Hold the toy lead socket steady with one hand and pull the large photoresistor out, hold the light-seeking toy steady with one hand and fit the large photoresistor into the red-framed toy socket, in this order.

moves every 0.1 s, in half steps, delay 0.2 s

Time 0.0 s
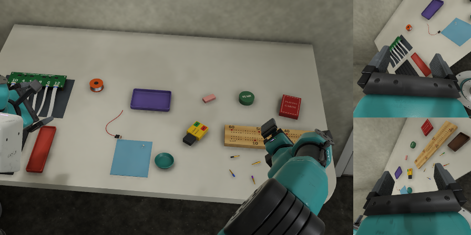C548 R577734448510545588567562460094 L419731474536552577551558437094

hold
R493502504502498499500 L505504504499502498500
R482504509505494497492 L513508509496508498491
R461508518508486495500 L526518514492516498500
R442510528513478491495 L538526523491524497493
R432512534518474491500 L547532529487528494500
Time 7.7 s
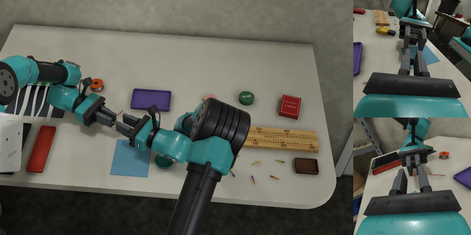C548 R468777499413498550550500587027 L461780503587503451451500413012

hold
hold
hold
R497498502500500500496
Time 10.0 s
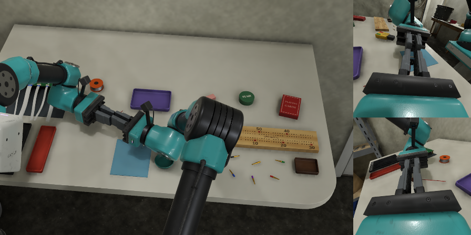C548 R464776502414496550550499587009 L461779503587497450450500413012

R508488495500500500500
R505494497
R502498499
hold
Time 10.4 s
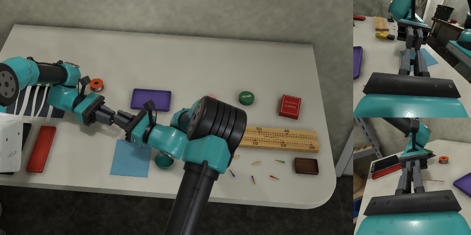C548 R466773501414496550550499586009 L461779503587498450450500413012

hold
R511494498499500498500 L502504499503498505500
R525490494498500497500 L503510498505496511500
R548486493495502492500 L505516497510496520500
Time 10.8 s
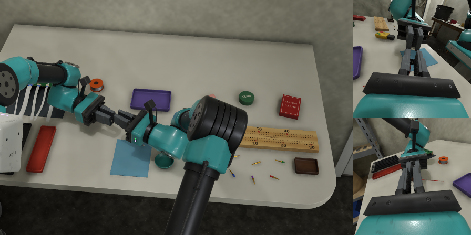C548 R466773501414496550550499586009 L461779503587498450450500413012

R571488495491504487500 L508524497513494527500
R587490499488504481500 L511526495516492532500
R594496502486504478500 L511528495517492534500
R596500505485504476500 L509530496516492532500
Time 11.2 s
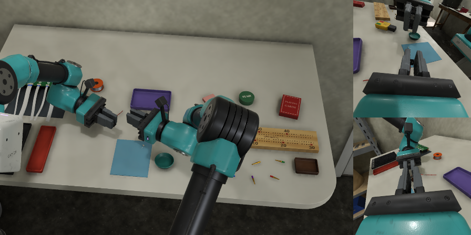C548 R478770499415505552552500586009 L462784503587516454454499411012

R598504504482506476500 L509530496516492532500
R596508505482506476500 L509528496516492532500
R598512504484506475500 L509528496516492532500
R599518506485504476500 L506526498512494526500
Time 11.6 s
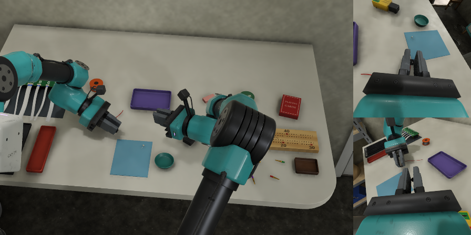C548 R502771500420528553555501584009 L465791502582545464460499408012

R596520505485504476500 L503522498507496515500
R598526504484506475500 L503516501504498507500
R595526503484506475500 L500510500
R595530503485504476500 L500504500
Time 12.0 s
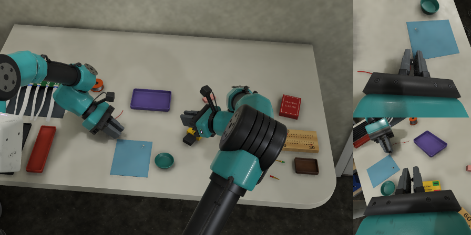C548 R523775500428547551558501581009 L466796501576557470463500407012

R585530503487504480500 L500502500500500500512
R563524502489504483500
R540516503492502488500
R520508501
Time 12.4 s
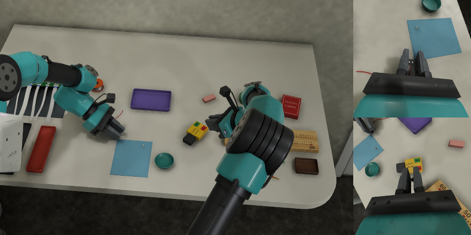C548 R541781501437562548561500579009 L466796501576557470463500407025

L500498500
L497488499
L496478500498500501504
L499466503498496501500
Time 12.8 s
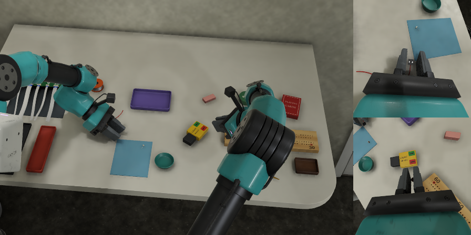C548 R544782501439564547561500579009 L466796501576557470463500407024

L505458504499492503500
L520466501500486507500
L536478501501478509505
L545488500500472512500
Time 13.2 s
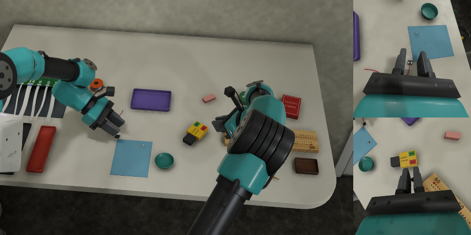C548 R544782501439564546561500579009 L467788502576559474469499405028

L549492499500468512500
L557494499500466512500
L556496498501464509505
L556494498503464508500
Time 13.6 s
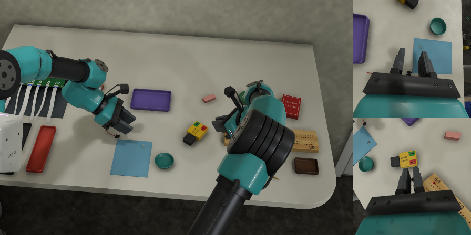C548 R544782501439564546561500579009 L478786502575566491491497400033

L552496500502466506500
L555496500500466504500
L554498499502466503505
L554498499504466502500
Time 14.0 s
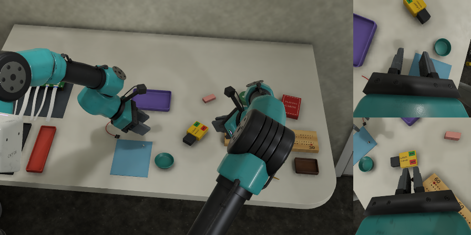C548 R544782501439564546561500579009 L489785502571570508514498401038

L554500499504466500503
L557502499503464498500
L555502500505464497500
L554502499507466496500
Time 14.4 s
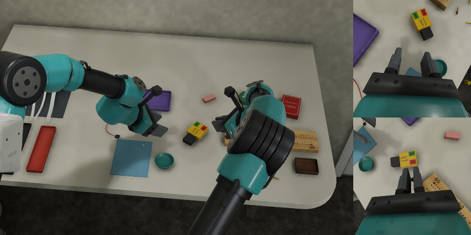C548 R544782501439564546561500579009 L502785501565570530542500409046

L554502499506466494505
L552502500506466491500
L552502500508468490500
L548502498510472489500
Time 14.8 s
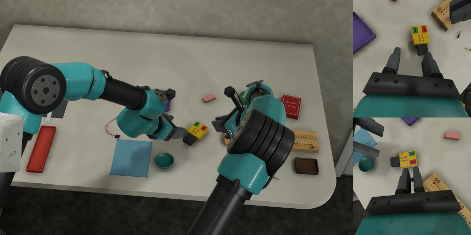C548 R544782501439564546561500579009 L512786501558567547561501421051

L544504498508474490500
L534502497507480493500
L522502500504486495503
L510502501502492496500
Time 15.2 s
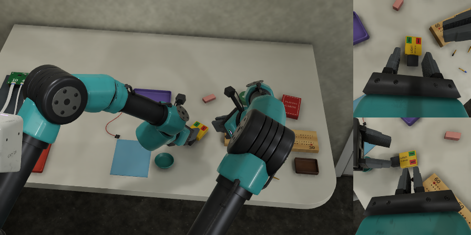C548 R544782501439564547561500579009 L523787501551559563577501437051

L503500501
hold
hold
hold
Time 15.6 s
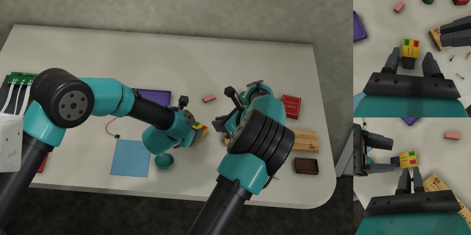C548 R544782501439564547561500579009 L524787501550557565580500439054

hold
R493502504 L500506500500500500497
R487504509 L500512500500500500493
R476506518 L497522499
R468508525 L496528498500498500488
R464510525500498500500 L497530499
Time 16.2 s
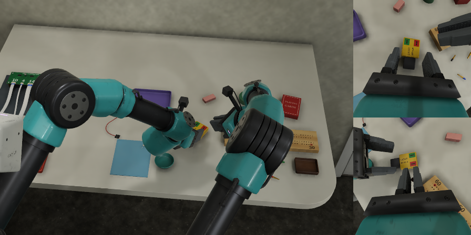C548 R541782503439564547561500579009 L524789501550557565580500439054

R466510524 L497524499500498500488
R471512521 L497516499
R481514515 L500510500
R490510506
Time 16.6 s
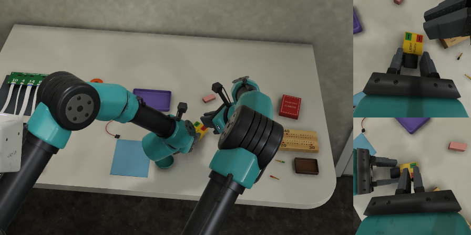C548 R534785508439564546560500580009 L523795500549558566580500441041

R497506502
R500504500
L500500500
hold
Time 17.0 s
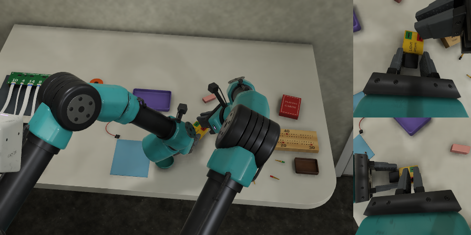C548 R533786509439564546560500580009 L523795500549558566580500441041

L500500500500500500460
hold
hold
hold
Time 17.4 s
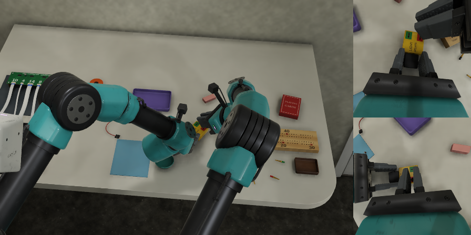C548 R533786509439564546560500580009 L523795500549558566580500441032

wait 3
R497502502
R498506504
R499508503
R500508500
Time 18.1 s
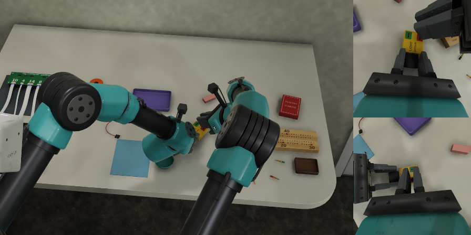C548 R532787510439564546560500580009 L523795500549558566580500441031

R500508500
R500508500
R500508500
R500508500
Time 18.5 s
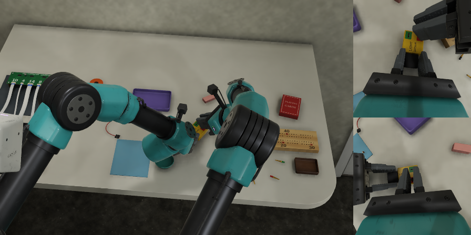C548 R532788510439564546560500580009 L523795500549558566580500441031

R500508500
R500510500
R500510500
R500510500
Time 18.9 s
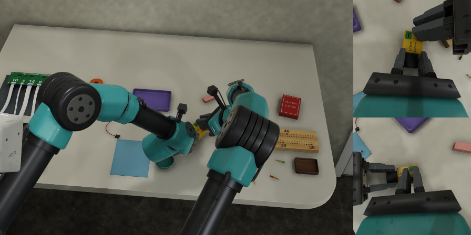C548 R532790510439564546560500580009 L523795500549558566580500441031

R500500500
hold
hold
hold
hold
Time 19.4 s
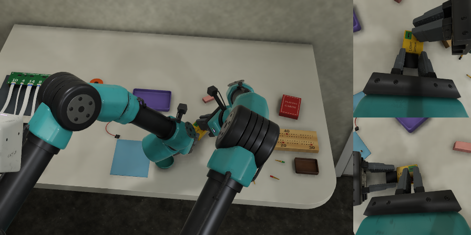C548 R532790510439564546560500580009 L523795500549558566580500440031

hold
R500500500500500500514 L500500500500500500514
hold
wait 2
R500498500 L500498500
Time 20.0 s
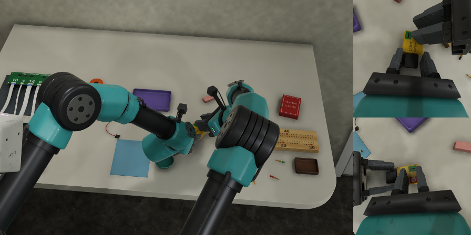C548 R532790510439564546560500580023 L523795500549558566580500440045

R502494499 L499496498
R503488498500500500505 L498488497500500500504
R508478495 L495478492
R514466489500500500505 L489466486500500500508
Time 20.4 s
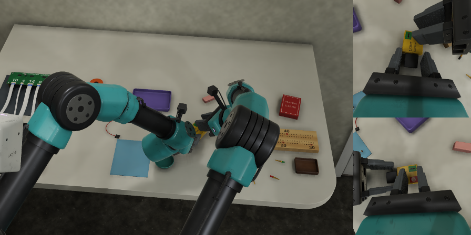C548 R533789509439564546560500580024 L523795500549558566580500441045

R521454484 L484454479
R526446481500500500504 L480448472500500500504
R529446479 L479446471
R528452480 L481452474
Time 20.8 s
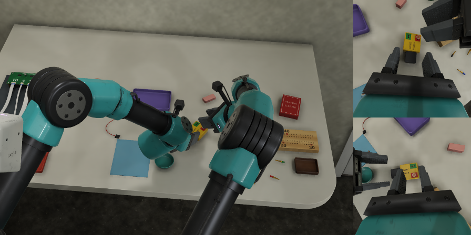C548 R537779506439564546560500580037 L520785496549557566580500440058

R521464484 L485464481
R511480491 L490480488
R503492498 L497492495
hold
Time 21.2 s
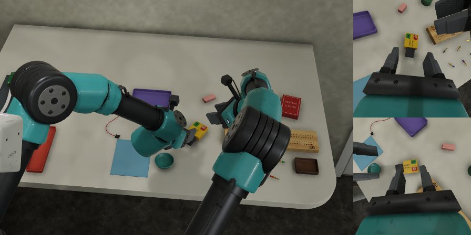C548 R541772503439564546560500580037 L517777492549557566580500441058

hold
R500500500
hold
hold
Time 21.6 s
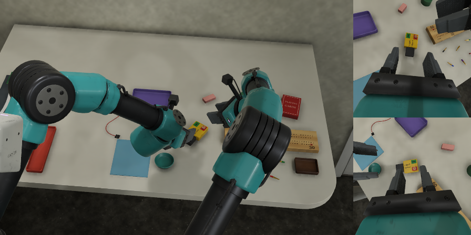C548 R541771503439564546560500580037 L517776491549557566580500440058

hold
hold
hold
hold
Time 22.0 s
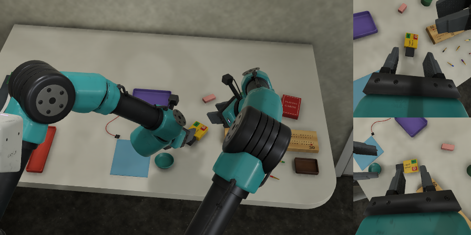C548 R541771503439564546560500580037 L517776491549557566580500440058

hold
hold
hold
hold
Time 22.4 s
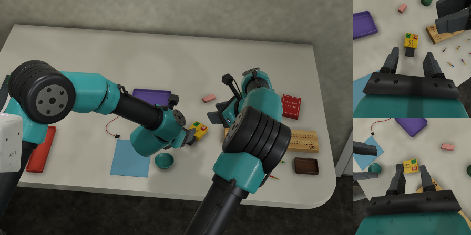C548 R541771503439564546560500580037 L517776491549557566580500440058

done
